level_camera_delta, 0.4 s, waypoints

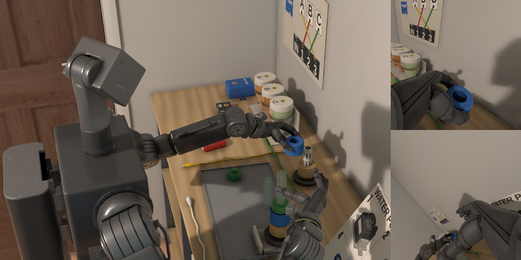R 196 850 1134, -39 -1 92, 91 -15 39, 81, tips 13 -10 103, 18 89 104, 3 90 105, -11 90 102, -24 88 86. L 249 1019 1552, 72 59 -37, -46 -1 -89, 52, tips 12 -6 105, 19 -70 106, 5 -72 105, -8 -35 47, -18 -35 43. Camera 2014, -3 52 85, 100 5 0

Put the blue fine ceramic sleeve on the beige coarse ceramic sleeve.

R500500500500500500500 L551517552501492501485t501483498i500508500m500510499r500500500l500500500
